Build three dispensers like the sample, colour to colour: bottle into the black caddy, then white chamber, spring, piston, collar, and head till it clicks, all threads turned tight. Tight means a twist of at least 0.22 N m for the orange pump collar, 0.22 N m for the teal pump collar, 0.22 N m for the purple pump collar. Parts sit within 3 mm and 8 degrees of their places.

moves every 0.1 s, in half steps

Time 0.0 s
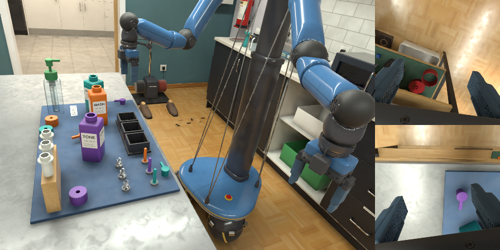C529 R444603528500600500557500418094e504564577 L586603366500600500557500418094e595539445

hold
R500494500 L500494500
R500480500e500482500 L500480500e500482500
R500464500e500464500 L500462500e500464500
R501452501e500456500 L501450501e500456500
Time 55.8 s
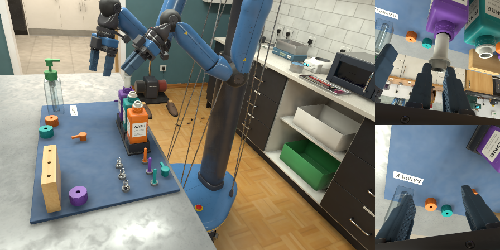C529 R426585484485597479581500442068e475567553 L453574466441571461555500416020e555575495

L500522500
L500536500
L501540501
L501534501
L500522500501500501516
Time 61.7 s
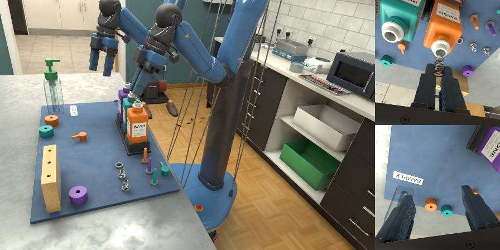C529 R426585484485597479581500442068e475567553 L467577431465591477555500416012e539572482

hold
hold
hold
L501502501
L503508500
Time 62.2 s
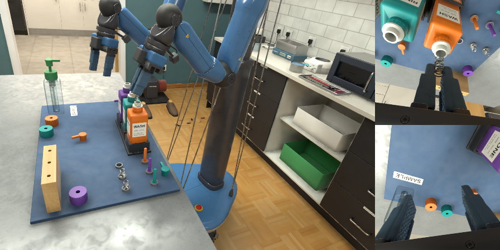C529 R426585484485597479581500442068e475567553 L468577431465591476555499416012e540572482

L503510500
L503510500
L501510501
L501512501
L500512500
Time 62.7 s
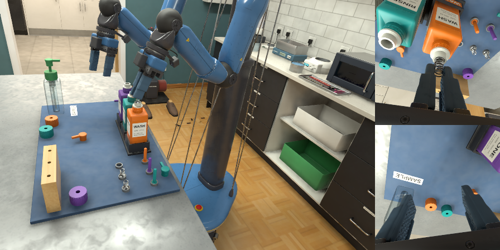C529 R426585484485597479581500442068e475567553 L468581431465591477555499416012e542573483

L500510500
L500510500
L500510500
L500508500
hold
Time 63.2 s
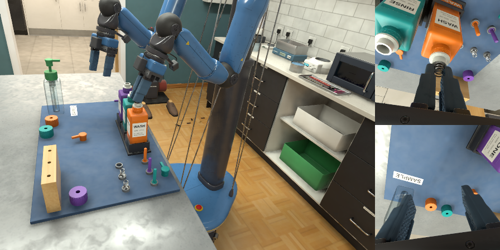C529 R426585484485597479581500442068e475567553 L468583431465591477555499416012e543573484

hold
L501500501500500500518
hold
L500498500
hold
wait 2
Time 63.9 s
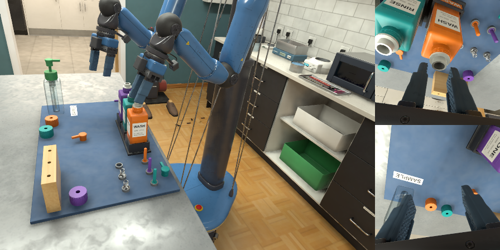C529 R426585484485597479581500442068e475567553 L468583431465591477555499416030e543573484

hold
hold
L501478499
L500458492500500500506
L496460467
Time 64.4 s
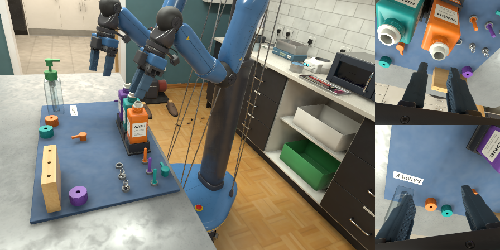C529 R426585484485597479581500442068e475567553 L468578429465591476555499416030e541573482

L496482440
L496524421
L495562411499500501500
L495590416
L499602426500500500500
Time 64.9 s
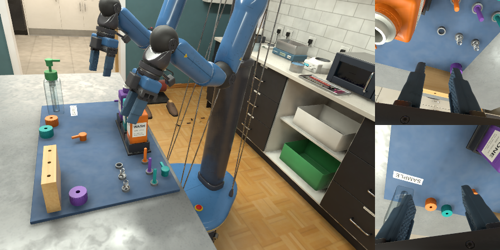C529 R426585484485597480581500442068e475567553 L466591408465591477555500416036e538570475

L499608432
L496604435
L497586448
L501562463
L502534482
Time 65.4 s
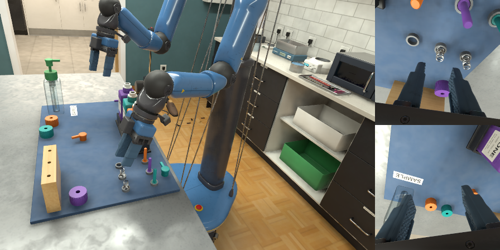C529 R425585484485597479581500442068e475567553 L466613394465591477555500416036e537569469

hold
hold
hold
L499500501
hold
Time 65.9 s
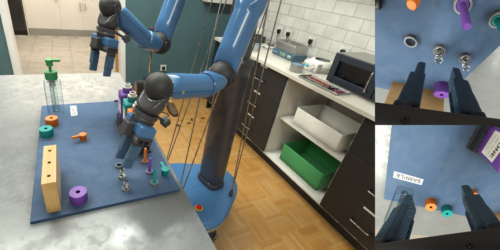C529 R426585484485597479581500442068e475567553 L466614394465591477555500416036e537569469

hold
hold
L496512498
L493524496
L492530494
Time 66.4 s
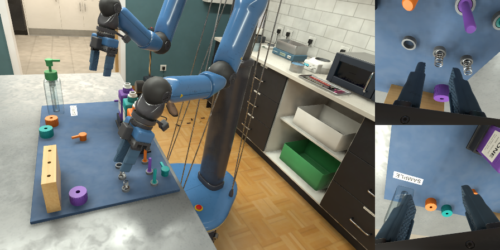C529 R426585484485597479581500442068e475567553 L465618393465591477555500416036e536568469

L493530496501500501474
L496522498
L500512500
hold
hold
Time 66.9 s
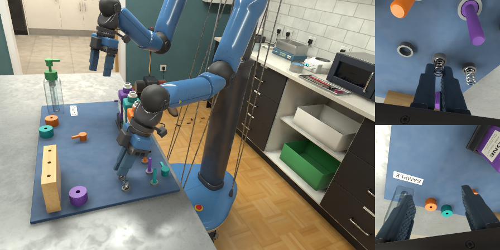C529 R426585484485597479581500442068e475567553 L464622392464591477555500416013e536568468

hold
L500500500500500500497
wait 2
L501476501
L500450506499502501500
L492424527497504503500
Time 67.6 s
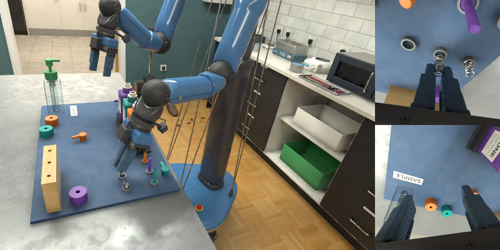C529 R426585484485597480581500442068e475567553 L464617393464590477554500416012e536568468

L485410551496506504500
L480408569497508506500
L477414583497508506500
L475420590497508506500
L480424594498508504500
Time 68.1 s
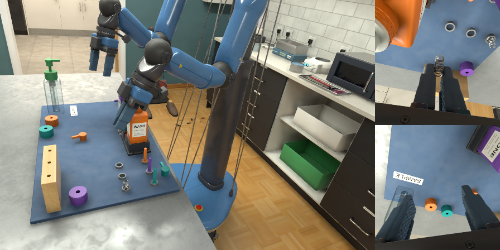C529 R426585484485597480581500442068e475567553 L459593412458588476549500413012e538571477

L488430597500510500500
L496436603503510497500
L505448609503508494500
L512462608504508493500
L514480589506508492500
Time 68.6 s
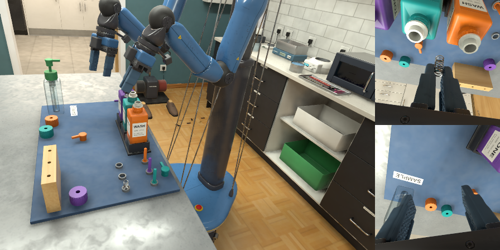C529 R426585484485597480581500442068e475567553 L458578437458589480542499409012e539572484

L510494565504506493500
L505500534
L501502510
hold
L500500500
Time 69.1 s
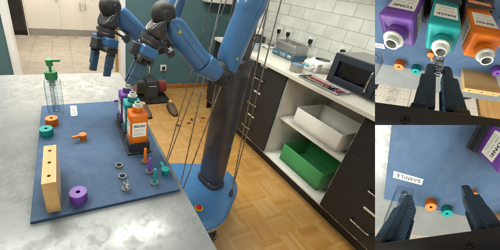C529 R426585484485597480581500442068e475567553 L460577448461591483540500408012e540573486

hold
hold
L501502501
L504506502
L504508502501500499500
L503510500
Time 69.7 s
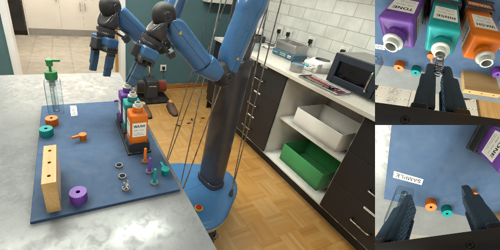C529 R426585484485597479581500442068e475567553 L461578449461591483539500408012e541573487

L501510501
L501512501
L500512500
L500512500
L500510500
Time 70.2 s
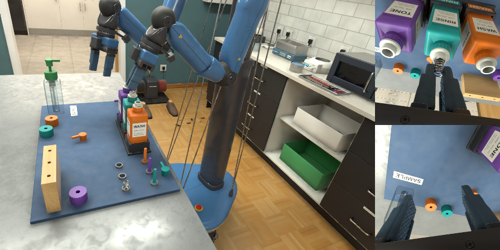C529 R426585484485597479581500442068e475567553 L461581449462591484539500408012e542573487

L500510500
L500508500
L501504501
hold
hold
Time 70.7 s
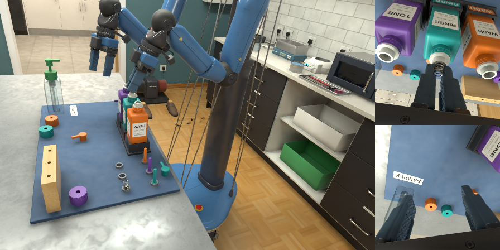C529 R426585484485597479581500442068e475567553 L461583449462591484539500408012e543574488

L500500500500500500518
hold
hold
hold
hold
hold
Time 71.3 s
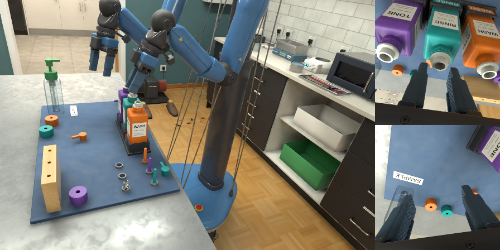C529 R426585484485597479581500442068e475567553 L461583449462591484539500408030e543574488

hold
hold
hold
L501478499500498500500
L502456493499494501506
L502454470499488501500
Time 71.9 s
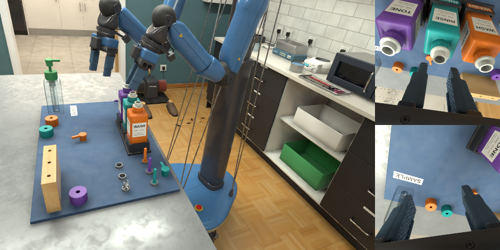C529 R426585484485597479581500442068e475567553 L461578448461591482541500409030e541573487

L505468442500484503500
L507494412500480503500
L511522393500478500500
L514546390500478500500
L515564397500478500500
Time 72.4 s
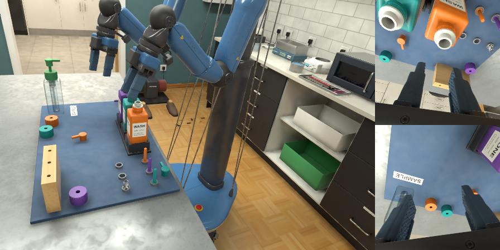C529 R426585484485597479581500442068e475567553 L463578428464590477556501417036e537571479

L516574404499480499500
L516576407499480499500
L516576407499478499500
L518576406499478499500
L519576404500480500500
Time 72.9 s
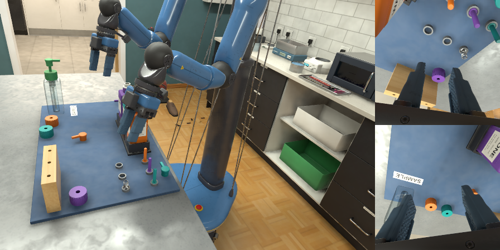C529 R426585484485597479581500442068e475567553 L468600399471591470572500431036e537570472

L517574411500482500500
L514560431499484499500
L509542452497488500500
L505520476
L503506494
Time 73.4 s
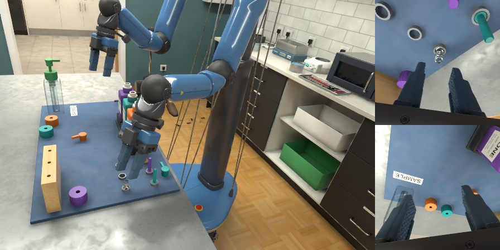C529 R426585484485597480581500442068e475567553 L471614382475591467580500440036e534567465

L501500501500500500500
hold
L500500500
hold
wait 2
L497512497
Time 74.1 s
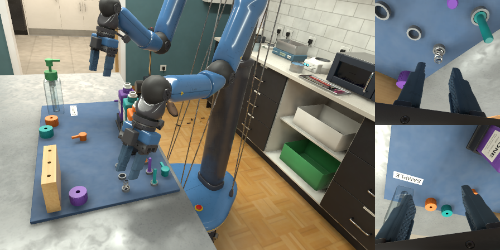C529 R426585484485597480581500442068e475567553 L471614382475591466580500440036e534567465

L493524493
L493530493
L494530494500500500473
L497522497
L500510500
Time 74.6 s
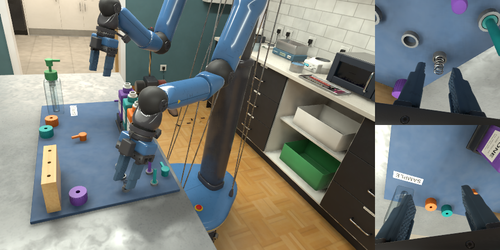C529 R426585484485597480581500442068e475567553 L469621380475591467580500440036e533566463

L501504501
hold
hold
hold
hold
hold
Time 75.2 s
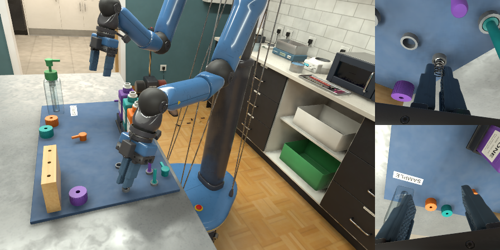C529 R426585484485597479581500442068e475567553 L470622380475591467580500440012e533566463

L500472503499504501500
L496442510499508501500
L485422542499516501500
L474414574497524503500
L467420598497526503500
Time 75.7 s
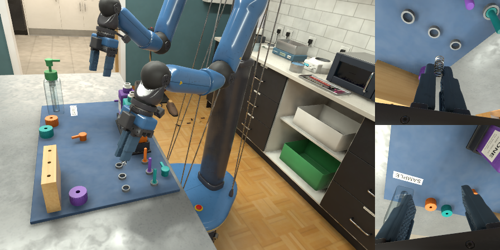C529 R426585484485597480581500442068e475567553 L466604391469589468571500430012e535568468

L464430612498526504500
L462438619498526504500
L461444621498528504500
L461446624500528503500
L462446625500528503500
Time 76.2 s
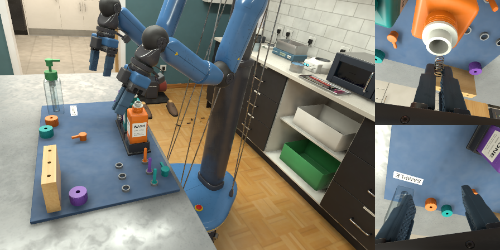C529 R426585484485597480581500442068e475567553 L456588424459588476551500414012e538572480

L466448627500528500500
L475452630501528499500
L487460634503528494500
L499470632503528492500
L505484609503524492500
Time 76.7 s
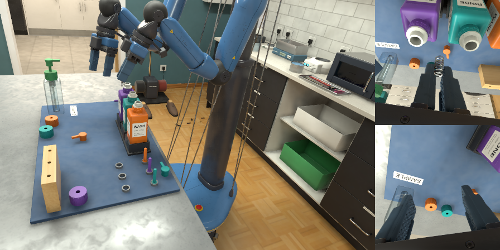C529 R426585484485597480581500442068e475567553 L452577459457590487528499404012e537572487

L507496579503516492500
L505500543503508494500
L503500514
hold
hold
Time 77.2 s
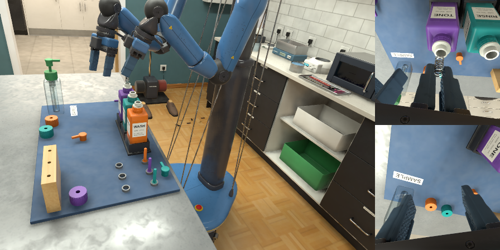C529 R426585484485597480581500442068e475567553 L453577466460591490523500403012e537573489

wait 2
L500502500
L501506499
L504510499
L503512500
L501510499
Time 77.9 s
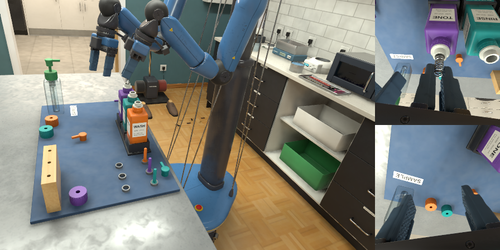C529 R426585484485597479581500442068e475567553 L453579466460591490523500403012e539573490

L500510500
L500510500
L500510500
L500512500
L501512501
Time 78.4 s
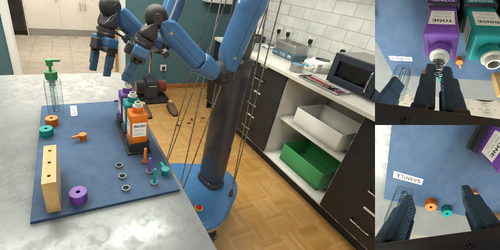C529 R426585484485597479581500442068e475567553 L453582466460591490523500403012e540573490

L501508501
L500504500
hold
hold
L500498500500500500518
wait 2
